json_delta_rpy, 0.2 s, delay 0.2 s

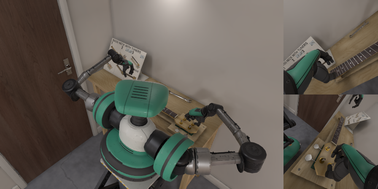R 448 -83 943, 1 0 -100, 2 100 0, 15, tips 17 26 106, 17 68 108, 6 44 74, -10 40 66, -22 39 59. L 417 463 1081, -1 0 -100, -100 1 1, 33, tips 15 -23 124, 23 -71 125, 6 -71 125, -10 -40 66, -21 -39 60. Base. Camera -370 -400 1890, 56 51 -65, 68 -73 0

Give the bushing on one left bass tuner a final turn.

{"right": {"position": {"x": 1.5, "y": 0.1, "z": -10.4}, "rotation": {"roll": -0.1, "pitch": 0.0, "yaw": 1.6}}}
